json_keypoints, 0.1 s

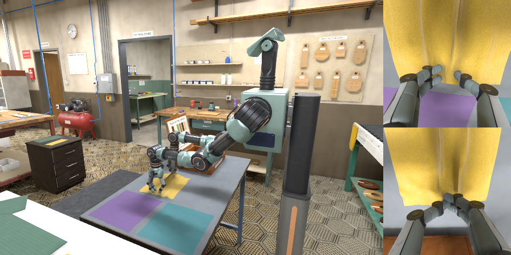R 603 -105 843, 2 7 -100, 100 5 2, 0, tips 0 -2 142, 12 1 145, -12 8 146. L 596 102 817, 2 0 -100, -100 -4 -2, 22, tips 0 22 146, 12 -17 147, -12 -17 147. Base. Camera -59 1002 1458, 42 -88 -24, -90 -43 0
{"right": {"points": [601.0, -113.4, 963.1, 592.9, -105.7, 843.2, 612.9, -104.6, 843.6], "thumb": [0.0, -2.5, 142.3], "index": [11.5, 1.1, 144.6], "middle": [-11.5, 7.7, 146.0]}, "left": {"points": [594.2, 102.6, 937.5, 575.4, 101.4, 817.2, 616.9, 103.0, 817.8], "thumb": [0.0, 21.6, 145.7], "index": [11.5, -17.0, 146.8], "middle": [-11.5, -17.2, 146.8]}, "base": [0.0, 0.0, 0.000]}

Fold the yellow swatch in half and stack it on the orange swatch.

{"right": {"points": [603.0, -113.3, 962.0, 594.7, -105.6, 842.2, 614.6, -104.6, 842.5], "thumb": [0.0, 2.8, 139.9], "index": [11.5, -4.7, 141.6], "middle": [-11.5, -1.2, 142.0]}, "left": {"points": [595.0, 102.8, 931.1, 580.5, 101.6, 810.8, 615.0, 102.9, 811.6], "thumb": [0.0, 13.7, 144.2], "index": [11.5, -13.9, 145.8], "middle": [-11.5, -14.1, 145.8]}, "base": [0.1, 0.0, 0.000]}
